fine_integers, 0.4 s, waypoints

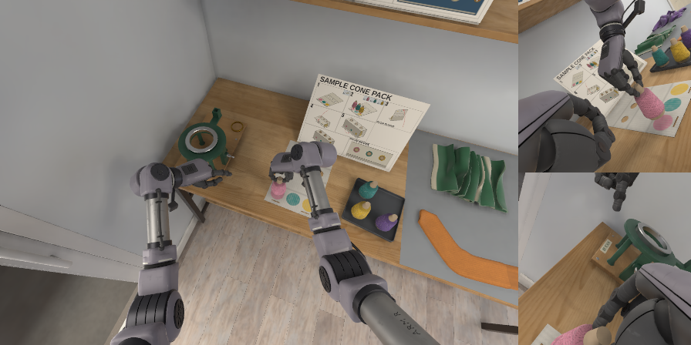R 591 -153 128, -1 0 -100, 51 86 -1, 8, tips 14 29 124, 22 61 125, 5 45 63, -12 42 56, -28 40 51. L 592 82 178, 12 -28 -95, -35 88 -31, 0, tips 33 -78 95, 26 -110 121, 5 -40 64, -11 -38 59, -27 -36 55. Base. Camera 224 -11 892, 47 -8 -88, -18 -98 0
59062,-15298,12813,-8236,-30254,92,827,1440,2930,12408,2164,6052,12530,500,4463,6347,-1172,4216,5556,-2761,3951,5078,59213,8180,17819,-5756,29891,-4692,0,3304,-7849,9467,2649,-11044,12114,500,-4026,6354,-1124,-3772,5896,-2687,-3637,5482,0,0,0

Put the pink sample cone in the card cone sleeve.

59058,-15370,10890,-8289,-30298,74,0,1675,4024,12115,2067,5004,12191,500,4464,6339,-1159,4220,5548,-2738,3959,5072,59207,8246,17792,-5754,29892,-4706,0,3348,-7809,9495,2644,-11043,12116,500,-4028,6345,-1105,-3776,5887,-2668,-3560,5507,1,-2,0
